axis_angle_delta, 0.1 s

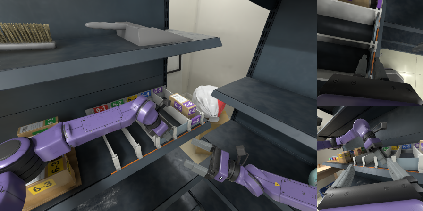R 473 -119 967, 40 90 15, 91 -41 0, 94. L 584 -33 938, 28 -42 -87, -83 -56 0, 22. Base. Head 0 34. Camera 139 0 1400, 82 0 -57, 0 -100 0

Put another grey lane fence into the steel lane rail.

right position: 0.0 0.0 0.0; gripper: 9.4
left position: 0.0 0.0 2.1
base: 0.0 0.0 0.0
